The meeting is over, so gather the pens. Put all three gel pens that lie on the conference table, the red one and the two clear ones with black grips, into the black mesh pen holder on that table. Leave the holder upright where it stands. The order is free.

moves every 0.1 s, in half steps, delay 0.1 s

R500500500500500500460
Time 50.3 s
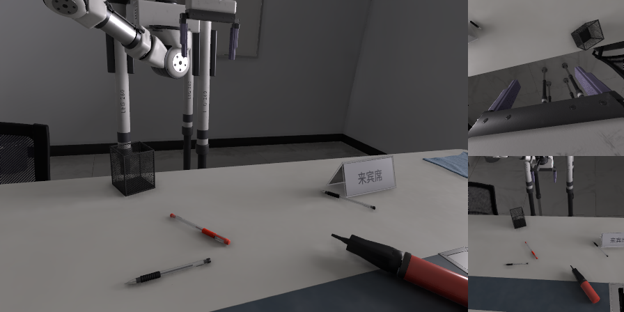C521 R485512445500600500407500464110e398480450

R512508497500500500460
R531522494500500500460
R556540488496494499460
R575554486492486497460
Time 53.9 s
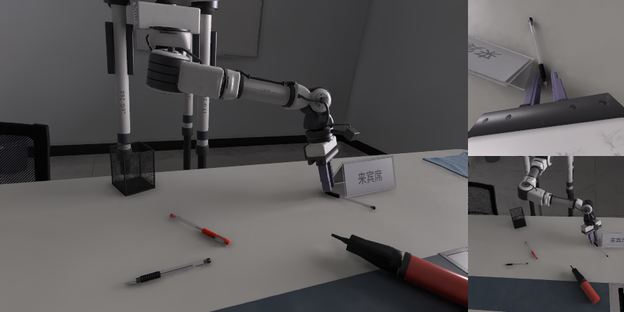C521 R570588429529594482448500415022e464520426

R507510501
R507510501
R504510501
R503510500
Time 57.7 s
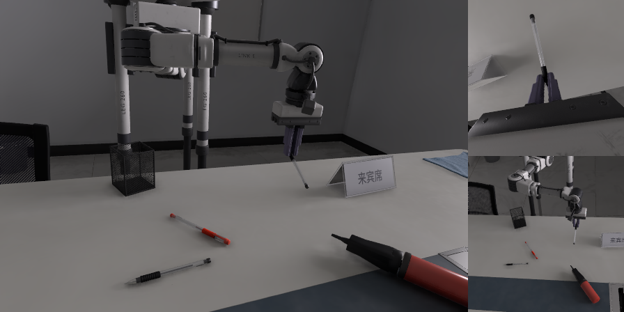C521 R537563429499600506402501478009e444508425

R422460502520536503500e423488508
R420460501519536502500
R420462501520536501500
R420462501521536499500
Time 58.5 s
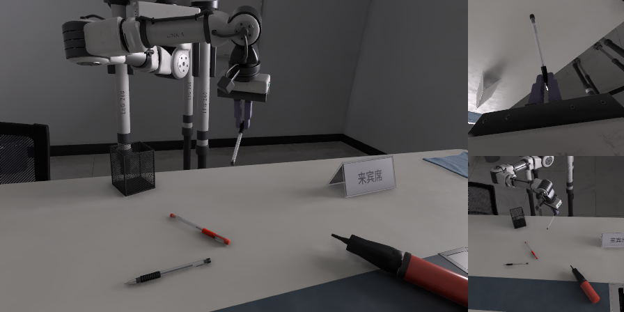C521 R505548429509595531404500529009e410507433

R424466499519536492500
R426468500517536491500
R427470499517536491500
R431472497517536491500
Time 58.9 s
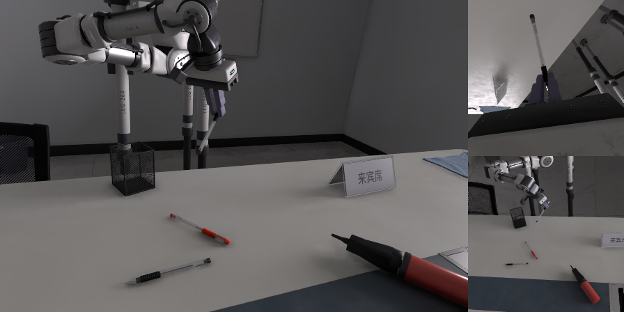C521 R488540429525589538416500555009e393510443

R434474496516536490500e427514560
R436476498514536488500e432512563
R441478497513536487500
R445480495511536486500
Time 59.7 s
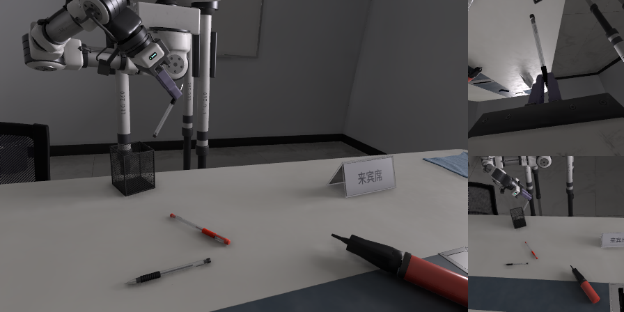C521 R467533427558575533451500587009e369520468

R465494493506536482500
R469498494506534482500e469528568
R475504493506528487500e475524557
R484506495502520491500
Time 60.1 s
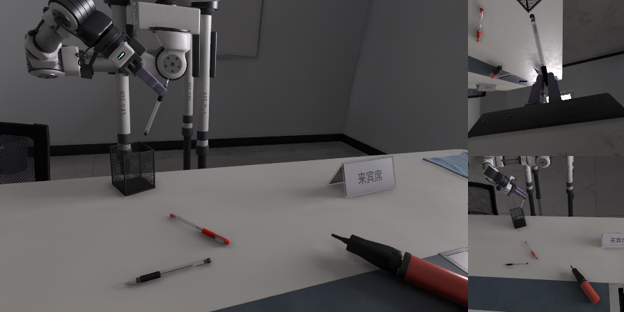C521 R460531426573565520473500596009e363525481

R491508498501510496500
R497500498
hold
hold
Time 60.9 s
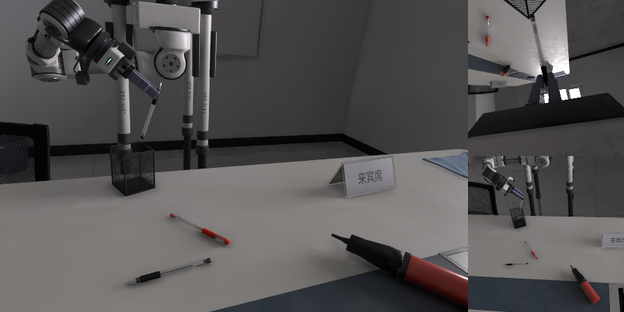C521 R457536425576563516479500598009e362529484

R472580493
R468592495e497548533
R467590494
R471580495
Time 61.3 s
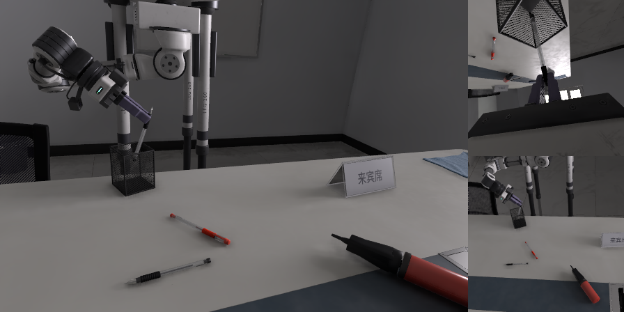C521 R451553424576563515480500598009e361539490

R478566495
R484548498
R488532498499500502511
hold
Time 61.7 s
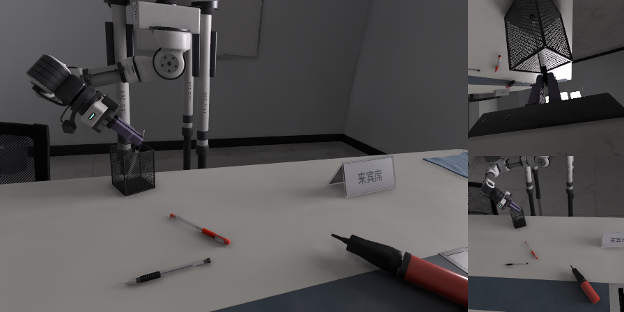C521 R448563423576563515480500598009e362545493

R498504499
hold
hold
hold
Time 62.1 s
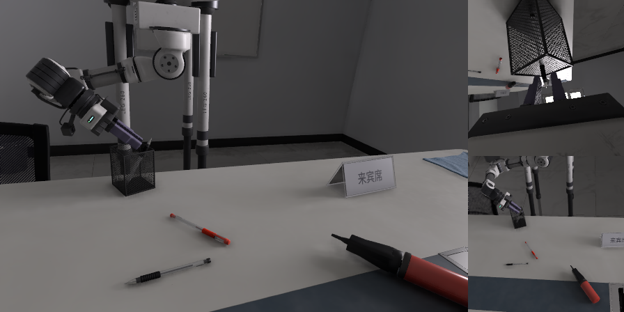C521 R447564423576564515480500598020e362545493

hold
hold
hold
R496484492501498506500
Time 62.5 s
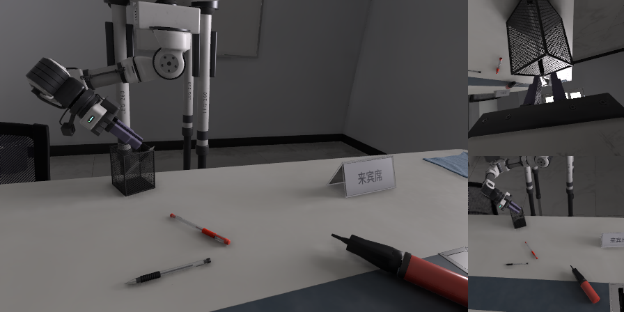C521 R447564423576564515480500598020e362545493

R495470483499496514500
R501466470496494525500
R512476459492492532526e509418431
R528486443490492535500e521414415
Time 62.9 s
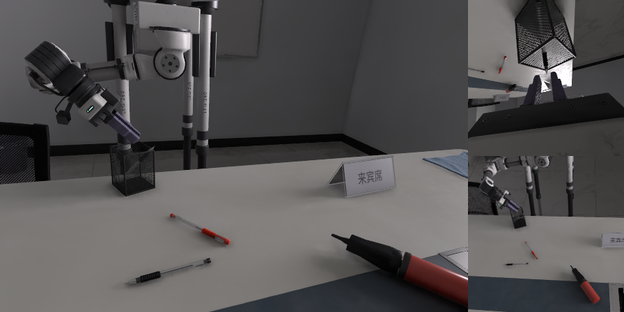C521 R448558418565575516476500597020e363534484

R538494433490492535500
R548504423490492535500
R556512417489492537500
R561518413490492535500e581440391
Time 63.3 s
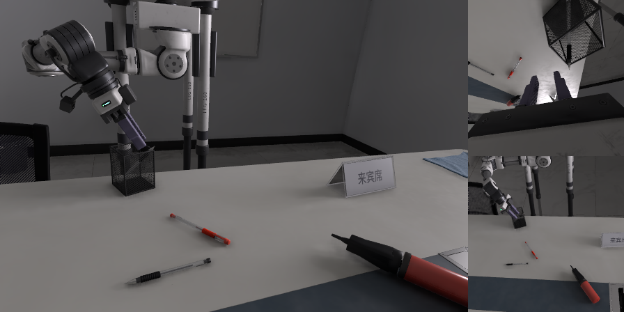C521 R456559403543589514471500596046e372519463

R564522413488492534500e591446398
R564528413488492531500e597458406
R565532414488492531500
R564534416488492531500
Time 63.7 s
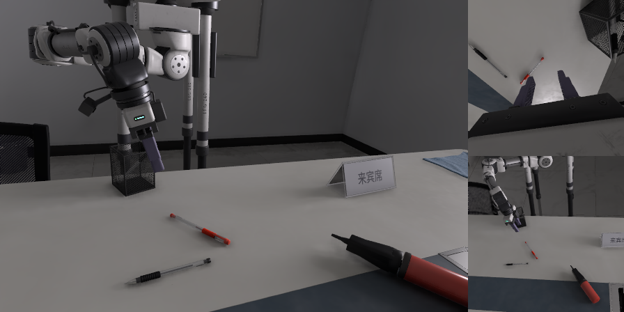C521 R469564386521597509465499594046e392511444

R565538418485492532500
R563542417485492532500e617492439
R562546419485492532500e623494447
R558550423484492533500
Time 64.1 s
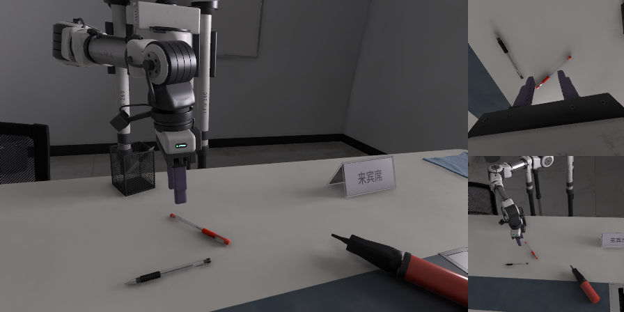C521 R482571369499600501460499592046e416509431

R553552430483492535500
R544554438483492535500
R534554448482492532500
R520550465486494524500
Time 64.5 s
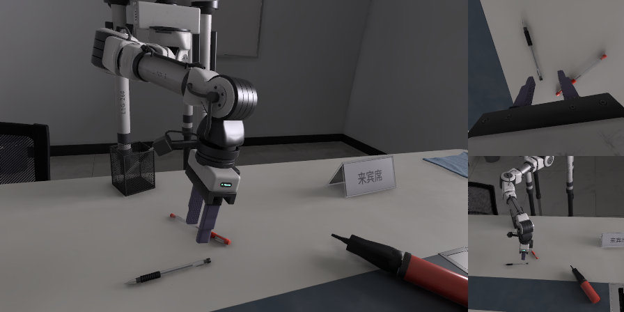C521 R492581357477597489455499589046e439512425

R511544480490496515500
R502528491495498509500
hold
hold
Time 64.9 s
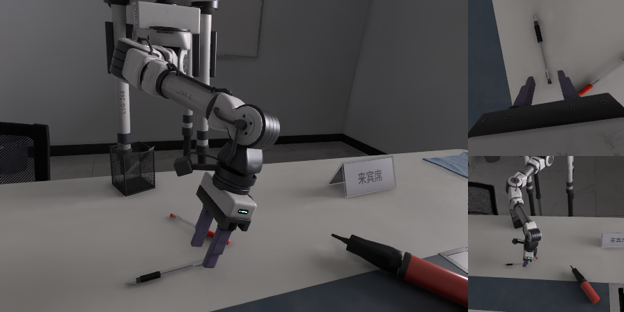C521 R493587354469594485453499588046e446516424

hold
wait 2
R500502500500500500484
R499504502e499494502
R499508504498500499500
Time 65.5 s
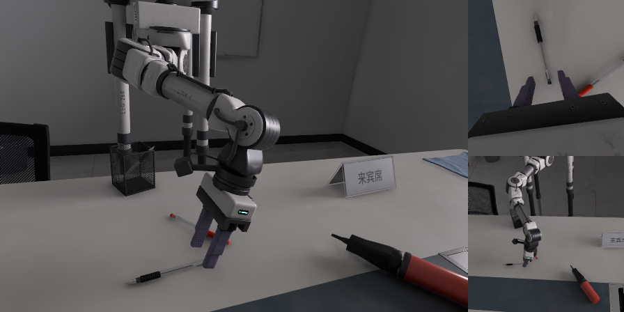C521 R493588355470594485453499588046e445515424

R499510504
R499512502
R499512502
R499512502
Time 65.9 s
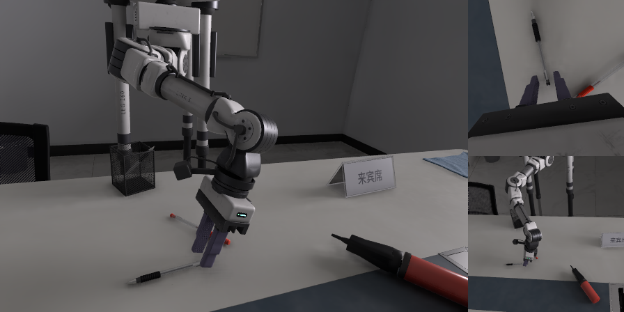C521 R493590355470594484453500588030e444516424

R499510502
R500510500
R500508500
R500508500
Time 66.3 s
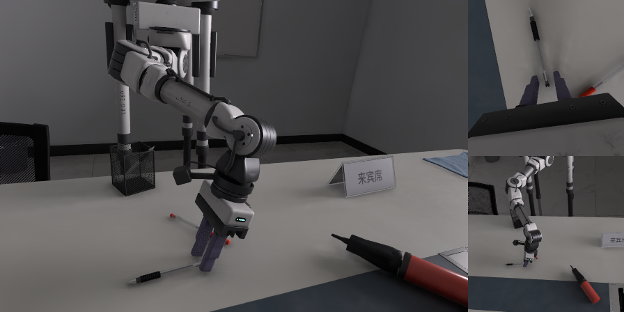C521 R493592355470594484453500588030e444517424

R500508500
R500500500
hold
hold
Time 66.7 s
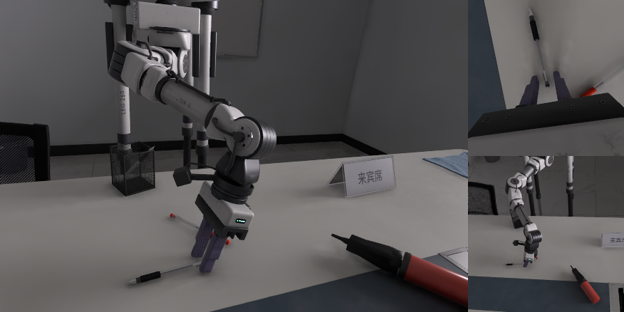C521 R493592355470594484453500588030e444517424

hold
hold
hold
R500500500500500500470
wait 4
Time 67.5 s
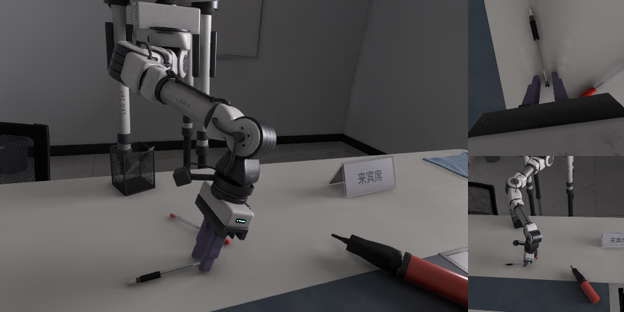C521 R493592355470594484453500588009e444517424

hold
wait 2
R502482501501500498500
R498460506502500494500
R494430518507504485500
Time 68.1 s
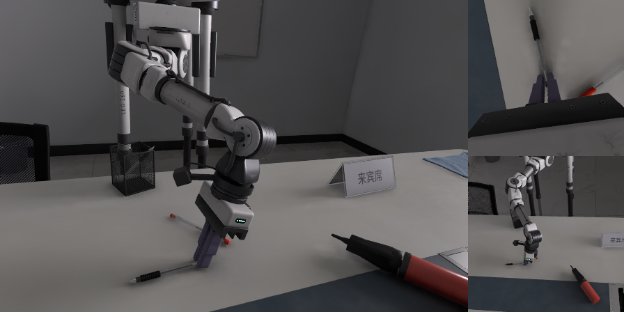C521 R493590355471594484453500588007e443515425

R485412532511506476500e433456511
R481404546516508470500e414456519
R474408559517508465500e403460523
R468414569519508464500
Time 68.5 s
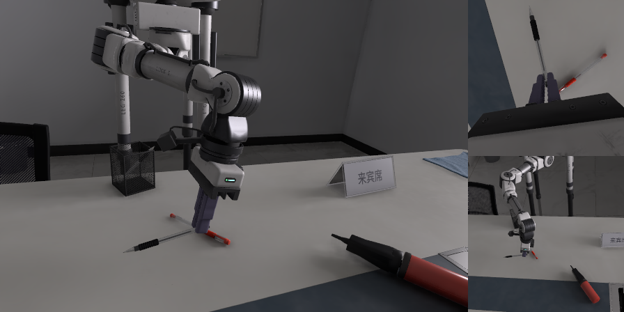C521 R490573362487599493457501590007e427507428

R462418574517506465500
R459424580516506467500
R457428583516506467500e393496551
R455434586516508467500e397502556
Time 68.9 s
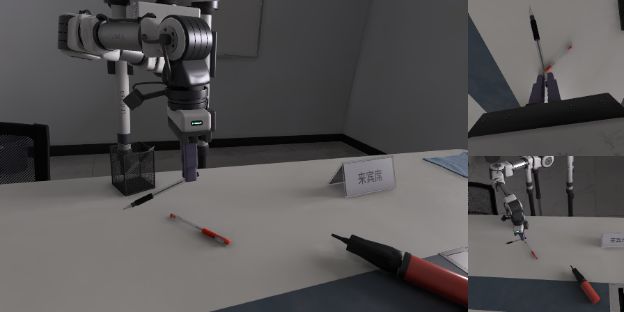C521 R482557377510599503461501592007e405504436

R453436588516508467500e399510563
R452440590515508466500e403518568
R451444591515506466500e405528575
R450448593513506464500e407540582
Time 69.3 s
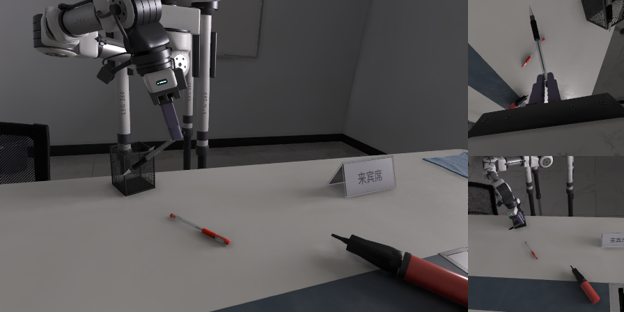C521 R473544394533594510467501594007e385507450

R450450593514506463500e413550587
R449454590514508463500e425554588
R451460584514508463500e435564589
R456468578513508462500e445570589
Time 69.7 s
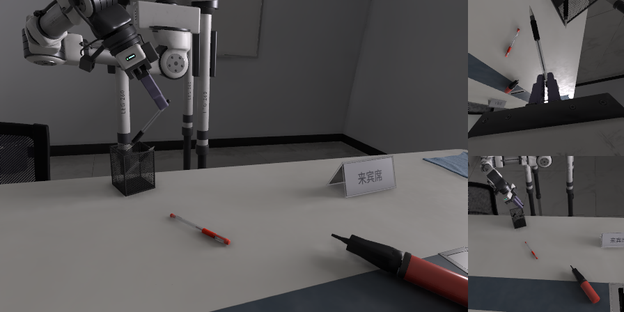C521 R463534412555582515472501596007e370518468

R460474570511506460500
R466484560511506460500
R471490546511506460500
R480500532509506469500
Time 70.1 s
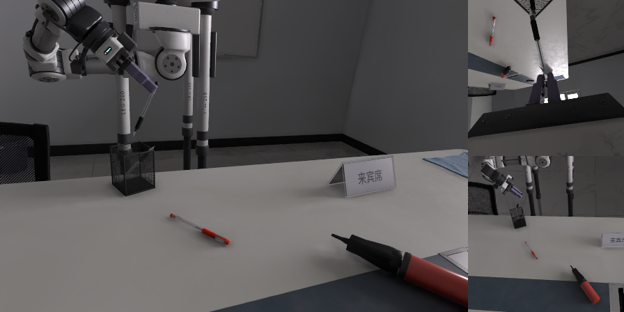C521 R455529426576563517477501597007e363534483

R485508519506504479500
R494508508
R499504502501500496500
R500500500
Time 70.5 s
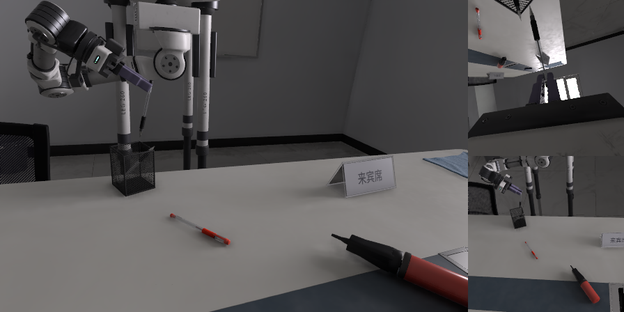C521 R453530429583552517480500598007e362541488

hold
hold
R496516499
R491534498499500502500
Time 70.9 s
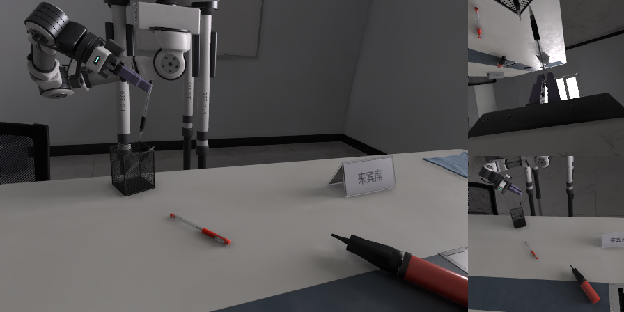C521 R453531429584552517480500598007e362541489

R487560497e501530521
R482578496e503538528
R480590497
R480588497
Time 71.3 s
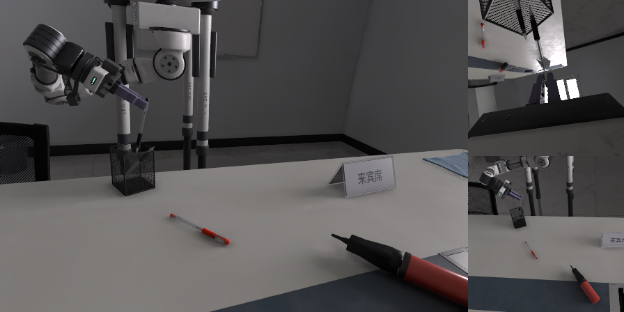C521 R450545428584552517480501598007e363549494

R482578496
R485564496
R490546497
R494530498500500500513
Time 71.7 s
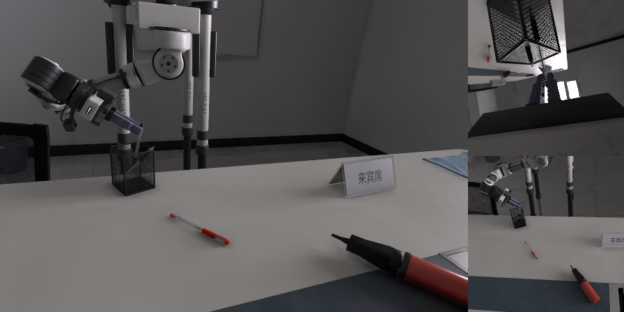C521 R447559428584552517480500598007e365557497

R497516500
hold
hold
hold
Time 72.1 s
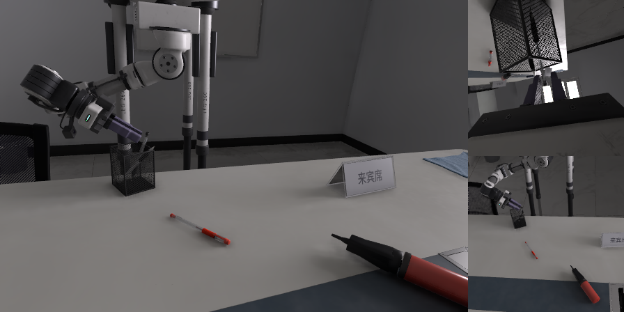C521 R446561428584552517480500598020e366558498

hold
hold
hold
hold
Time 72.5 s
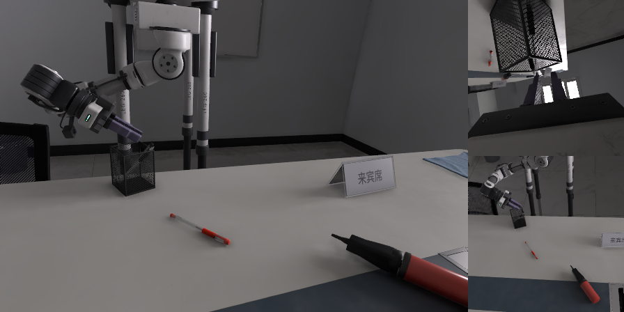C521 R446561428584552517480500598020e366558498

R494486498499494504500
R491474495498486509500
R489470494497476513500e491444447
R494476495496468515526
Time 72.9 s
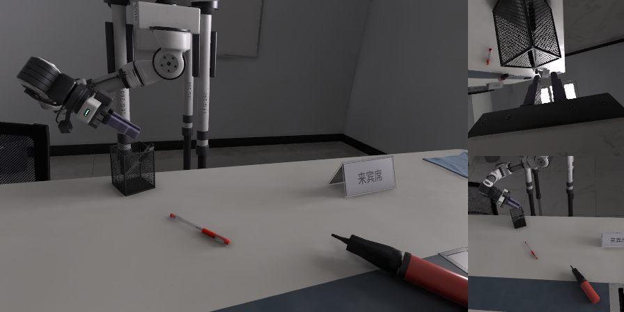C521 R445557427579557524471500596020e364552492

R496482492495464516500
R500486490492464517500
R502488488490464515500
R504490488490464515500e517452437
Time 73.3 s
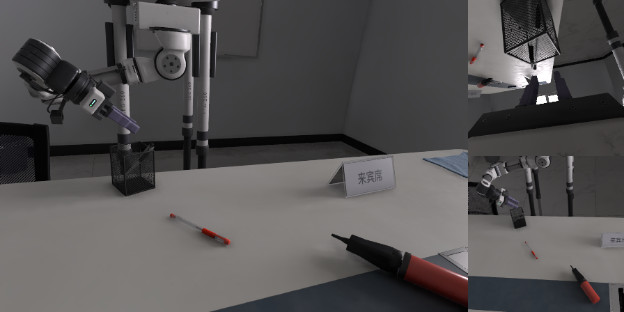C521 R444554425564566538448500586046e366543479

R507494485490464515500e513434444
R510496485489464514500e514412447
R512496482487464513500e517414452
R512498479487464513500e524418450
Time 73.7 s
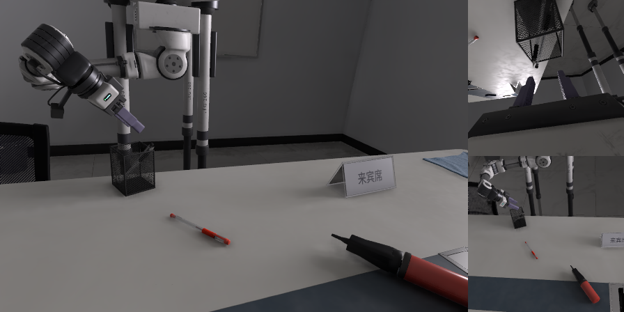C521 R446553422546575547429500570046e369528468

R513500477484464513500e529428454
R516502477486466512500e532434456
R519500476484466510500e535438459
R518504474484464510500e538434461
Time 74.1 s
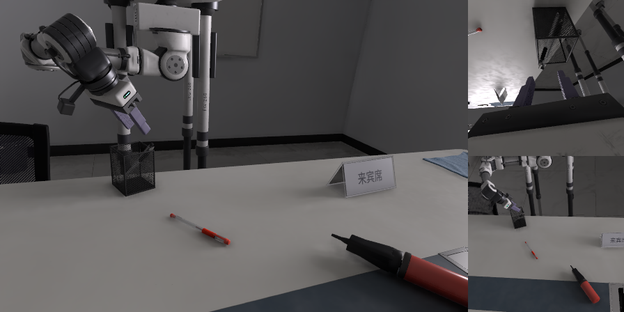C521 R449553417528583549414500550046e376514459

R520510472484464508500e541440464
R521510471482464506500
R522510472481464505500e535476469
R525512471481464505500e538466471
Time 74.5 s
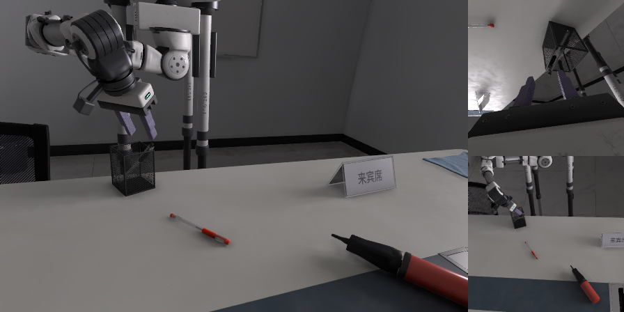C521 R453555412512589543404500527046e383505452

R526514470482464504500e540464473
R525516471482464504500
R524516470482466501500
R525518469482466501500
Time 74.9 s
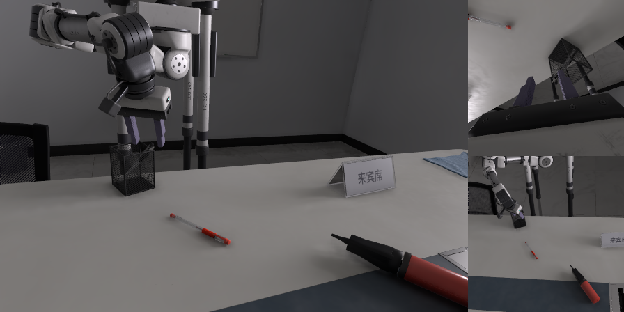C521 R458558406500594534400500502046e390501447

R528520468481464498500
R528524471481464498500
R525524471482464496500e516506487
R525526471482464496500
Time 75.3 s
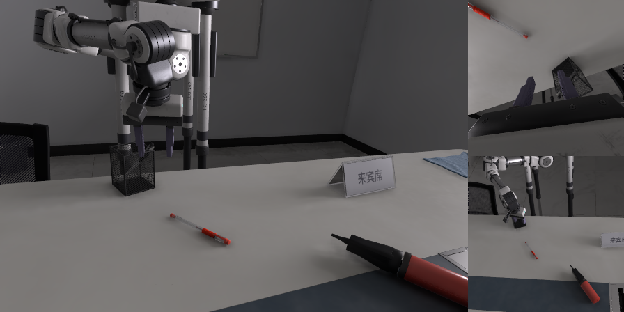C521 R464562400495598521403500477046e394503443

R527526473481464495500
R525530474482464494500
R524530476483464492500
R523532477483466492500
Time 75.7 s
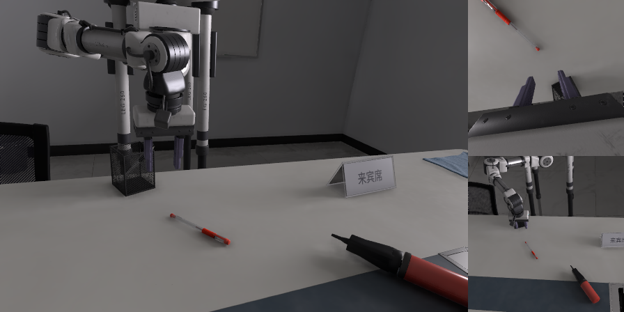C521 R469568394496600508411500454046e396507441

R522532479483466489500
R521534481484464488500
R519536482484464488500
R520538485486464489500
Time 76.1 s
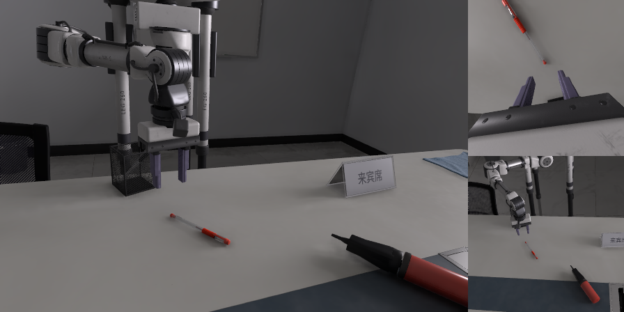C521 R473575391503600497426500433046e395513441

R517544485487464487500
R516548487488466486500
R512550492492476488500
R507544495495486493500
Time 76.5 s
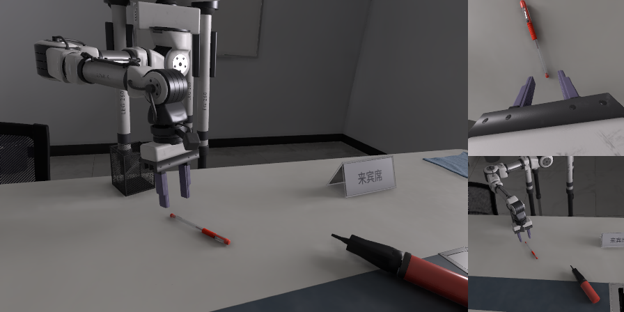C521 R476584388513599491442500418046e392522442

R503528500
R500510500498498499500
hold
hold
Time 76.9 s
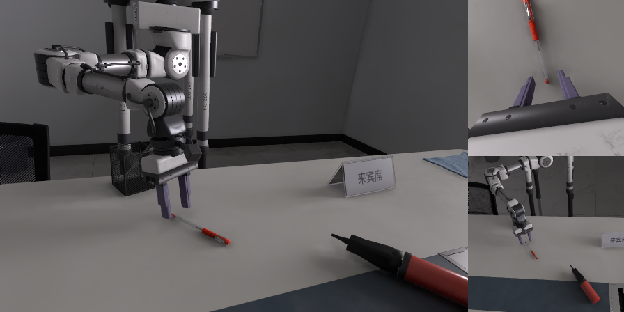C521 R477587388514599490445500417046e392524443

hold
R500502500500500500484
R500506500
R500510500500498500500
R500512500
